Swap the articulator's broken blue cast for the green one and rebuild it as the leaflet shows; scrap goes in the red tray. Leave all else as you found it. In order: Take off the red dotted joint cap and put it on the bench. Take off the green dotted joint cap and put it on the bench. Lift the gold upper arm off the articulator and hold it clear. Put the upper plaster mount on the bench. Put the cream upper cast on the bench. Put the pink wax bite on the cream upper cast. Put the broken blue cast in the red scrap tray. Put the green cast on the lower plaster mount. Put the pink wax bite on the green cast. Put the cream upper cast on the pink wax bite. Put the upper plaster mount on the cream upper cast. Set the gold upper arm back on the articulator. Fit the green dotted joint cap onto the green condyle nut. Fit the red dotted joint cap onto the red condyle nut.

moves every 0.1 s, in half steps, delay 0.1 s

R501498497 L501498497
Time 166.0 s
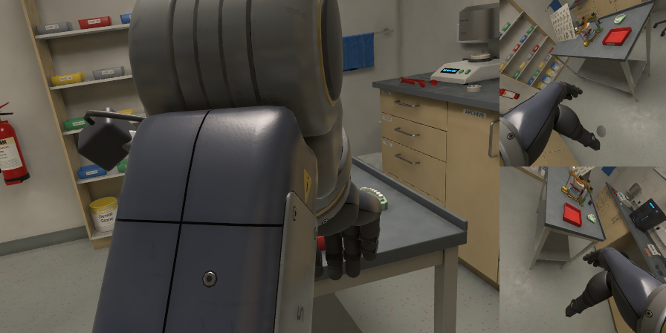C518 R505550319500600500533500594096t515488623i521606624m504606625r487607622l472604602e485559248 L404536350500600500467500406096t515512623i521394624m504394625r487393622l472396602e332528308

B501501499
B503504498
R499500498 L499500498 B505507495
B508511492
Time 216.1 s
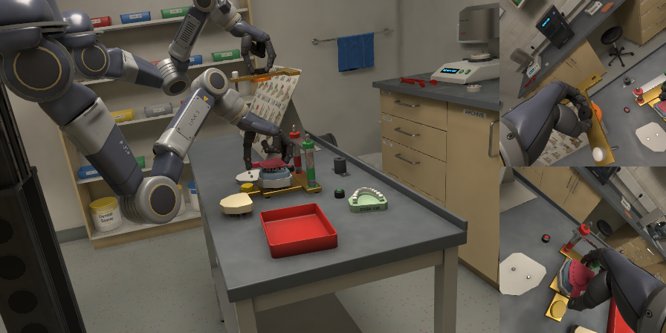C518 R500574492500600500598500520078t515499625i524593625m506593625r490540566l479539559e441566431 L503521544500600500402500481024t515475625i524436625m506436625r490457556l478458551e433521577

Ri500499500m500499500
Rt500506501i500498500m500498500r500500499l500500499
Rt500512501i500497500m500497500r500500497l500500497
R498494497t500513501i500495501m500495500l501500497
R498484497m500494500r500500497
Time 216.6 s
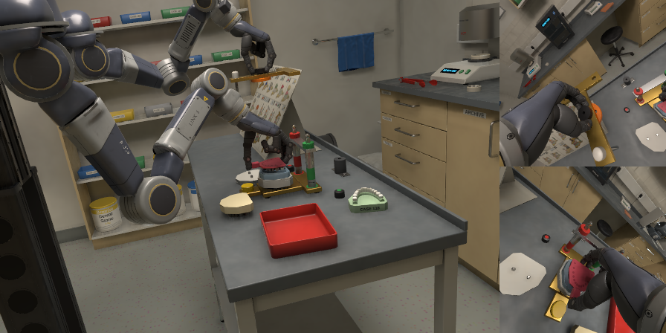C518 R500574492500600500598500520076t515500625i524592625m506592625r490540564l479539558e441566431 L503521544500600500402500481024t515475625i524436625m506436625r490457556l478458551e433521577

R491476489i499494501r500500497l501501498
R478472473l500500498
R463478453500498500500r500500497l500500498 L498496497
R445492433i500494500l500500498
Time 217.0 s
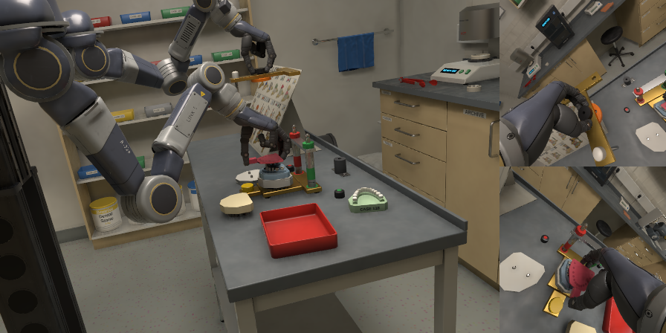C518 R498569490501600500598499520075t515501625i523591626m506591625r490540561l479540555e441566430 L503521544500600500402500481024t515475625i524436625m506436625r490457556l478458551e433521577

R437500419500498500500r500501497l500501498
R432504415500496500500 Lt503481495
R439516423
R451536438498498501500r500501499l500501498
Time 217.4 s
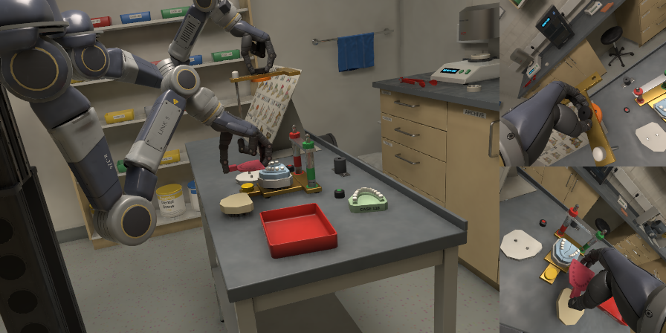C518 R485569474501600501598499522075t515501625i524591626m506591625r490541558l478540553e427572421 L503521544500600500402500481024t515475625i524436625m506436625r490457556l478458551e433521577

R467542459
R484534482
R496522493t501511500r500501499l500501500
R499512498
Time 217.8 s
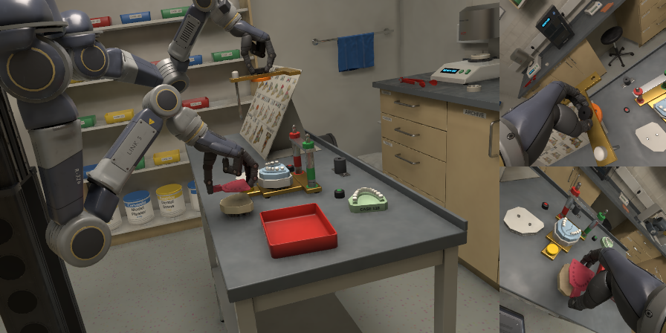C518 R478576465500600500597500523075t515501625i524591626m506591625r490542557l478541551e409574414 L503521544500600500402500481024t516475625i524436625m506436625r490457556l478458551e433521577

R499504498
hold
hold
hold
R499506498
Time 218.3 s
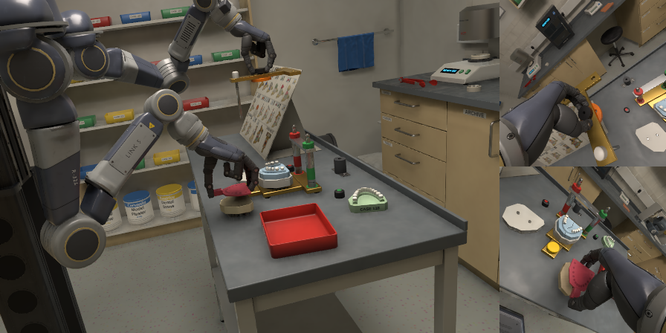C518 R478578465500600500597500523075t515500624i524591626m506591625r490542556l478542551e408573414 L503521544500600500402500481024t516475625i524436625m506436625r490457556l478458551e433521577

R500516500499498498500
R500522500
R498520501501498497500
R500516500
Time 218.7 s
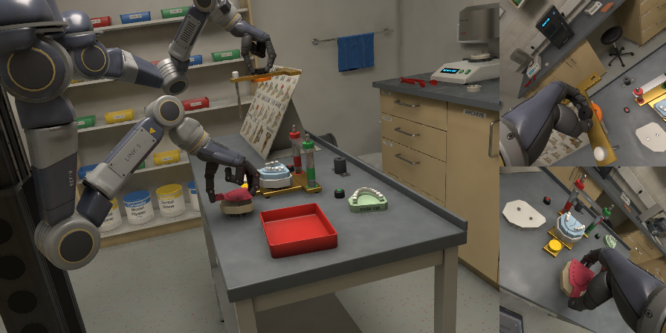C518 R478582465501600499597499524075t515500624i524591626m506591625r490542556l478542551e406573413 L503521544500600500402500481024t516475625i524436625m506436625r490457556l478458551e433521577

R499512498
R499506498
Lt501481495
hold
hold
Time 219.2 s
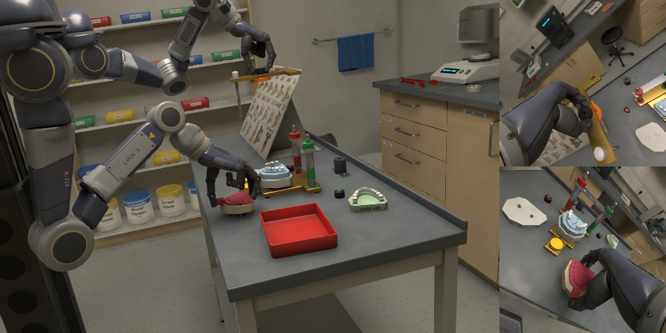C518 R478584465502600500597498524075t515500624i524591626m506591625r490542556l478542551e403573412 L503521544500600500402500481024t516475625i524436625m506436625r490457556l478458551e433521577

Rt500506501i500497500m500497500
Rt500501500i500501500m500500501
R497498499t500499500i500502500m500502500
R497494499t500497500i500503500m500503500
R499486498t500496500i500504500m500504499
R499472498t500495500i500506500m500507500r500499502l500499501
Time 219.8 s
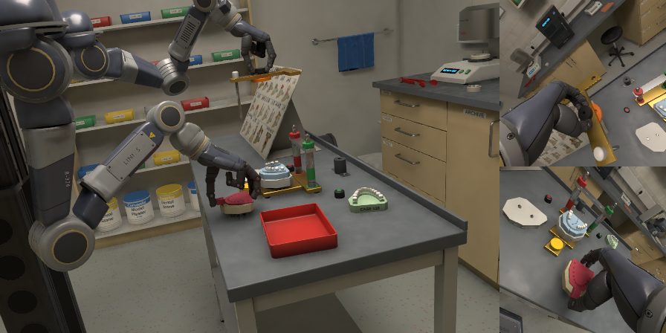C518 R478584465502600500597499524080t515498624i524593625m506593626r490542556l478542551e404573412 L503521544500600500402500481024t515475625i524436625m506436625r490457556l478458551e433521577

R507452507r500497503l501498505
R518440522m500503500r500499506l500499503
R538448545501502502500i500501500r500499504l501499505
R554464563499504503500r500500503l501499504
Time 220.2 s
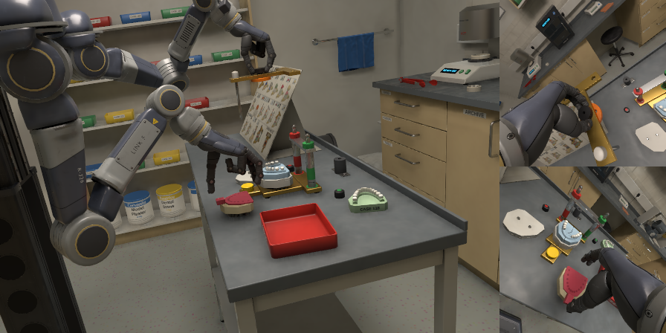C518 R481574468502600500597498524091t515493624i524599625m506600626r490540560l478540555e415574416 L503521544500600500402500481024t515475625i524436625m506436625r490457556l478458551e433521577

R563474574501504502500r500500502e611472548
R563480574500504500500r500500502l500500502
R557486568500506500500t500501500r500500502l500500501
R549494559r500500502
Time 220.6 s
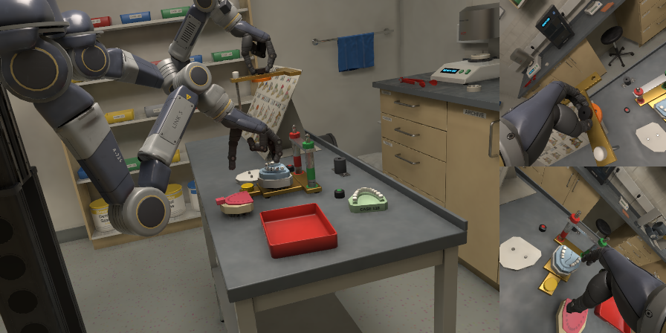C518 R494568483500600499598500521091t515493624i524600625m506600625r490540564l479539559e439568427 L503522544500600500402500481024t515475625i524436625m506436625r490457556l478458551e433521577

R534504538
R515512516
R502510503
R499504498
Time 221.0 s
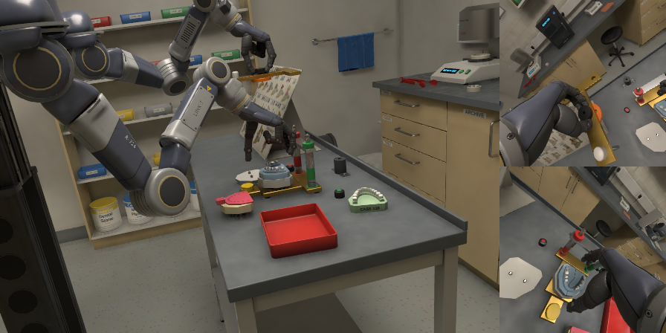C518 R502569492500600499598500520090t515494624i524600625m506600625r490540565l479539559e446564432 L503521544500600500402500481024t515475625i524436625m506436625r490457556l478458551e433521577

hold
R499500498
hold
Lt500481495m500508497
hold
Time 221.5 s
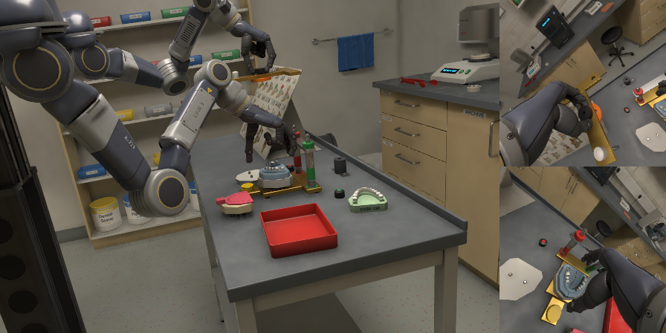C518 R502570493500600499598500520090t515494624i524600625m506600625r490540565l479539559e445564432 L503521544500600500402500481024t515475625i524436625m506436625r490457556l478458551e433521577

hold
hold
hold
R501508497t500503501i500499500m500499500
R501520497503502501500t500511502i500495501m500496500r500500499l500500499
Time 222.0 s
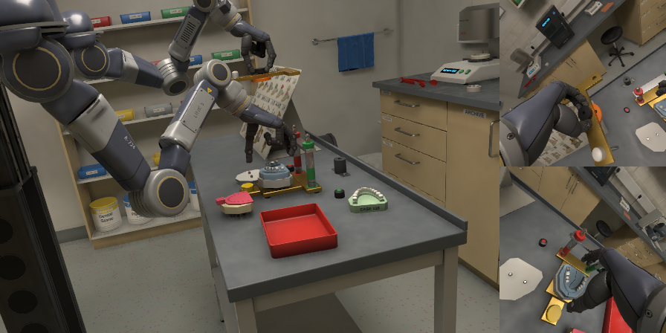C518 R502570493500600500598500520090t515494624i524600625m506600625r490540565l479539559e445564432 L503521544500600500402500481024t514474624i524436625m506436625r490457556l478458551e433521577

R500534496t500504501i500499500m500499500r500500501l500500501
R500540496t500510501i500496501m500495500r500500499l500500499
R499534498t500495499i500500499m501500500r500500501l500500501
R499522498t500502500i500498500m500496500r499500500l500500499
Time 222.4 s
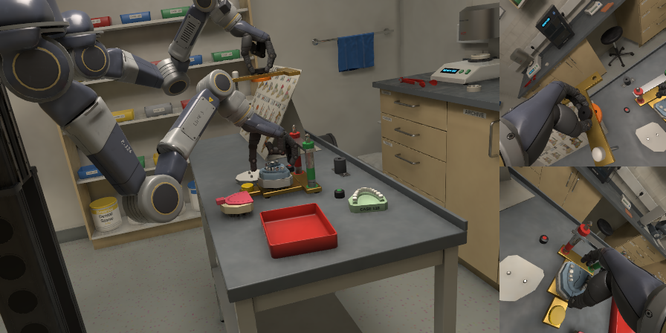C518 R503576492500600501598500519080t515502626i524597626m506597625r490540565l479539559e442566430 L503521544500600500402500481024t514474624i524436625m506436625r490457556l478458551e433521577

R498510497t500493499i500502500m500502500r500500501l500500501
R499502498t500496499i500502500
hold
Lt502481495m500509496
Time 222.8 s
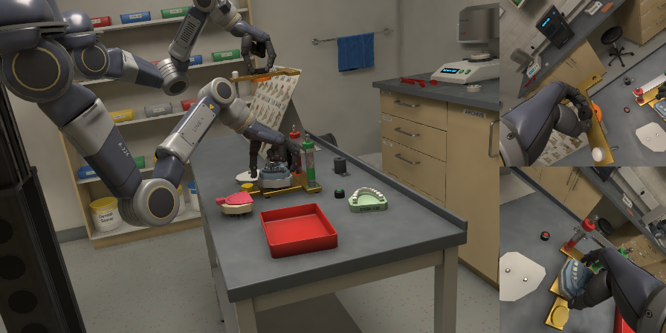C518 R503580493500600501598500519084t515498625i524597626m506596626r490540566l478539559e440567429 L503521544500600500402500481024t514474624i524436625m506436625r490457556l478458551e433521577

Rt500503500i500497500m500496500
Rt500504500i500496500m500495500
Rt500504500
Rt500504500i500497500m500495500
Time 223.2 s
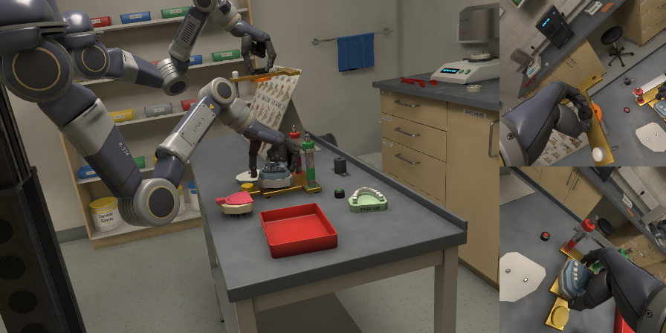C518 R503580493500600501598500519078t515500625i524594626m506593625r490540566l478539560e440567429 L503521544500600500402500481024t515474625i524436625m506436625r490457556l478458551e433521577

Rt500504500i500497500m500495500
Rt500504500i500497500m500495500
Rt500504500i500497500m500495500
Rt500499500i500497500m500500499
Ri500496500m500501500
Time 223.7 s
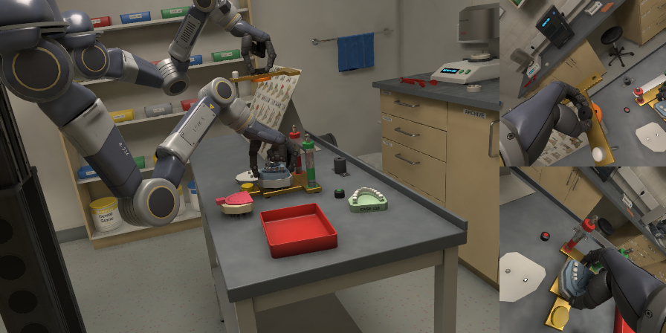C518 R503580493500600501598500519070t515504625i524589626m506588625r490540566l478539560e440567429 L503521544500600500402500481024t515474625i524436625m506436625r490457556l478458551e433521577

hold
Rt500501500i500501500m500499500
Rt500509500i500497500m500495499r500500499l501500499 Lt503481495
Rt501518500i499493500m500491499r500500497l501500497
Rt501522499i499489500m500489499
Rr500500497l501500497
